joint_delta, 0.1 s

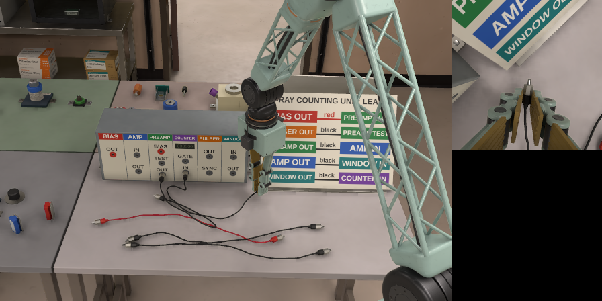R joints 60 31 121 -6 28 87, 338 -558 60, -4 -3 -100, -63 78 0, 13. Torso joints 33. Camera 433 691 1087, 1 -81 -58, -100 -2 2

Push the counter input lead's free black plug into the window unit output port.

R486502488504502350487
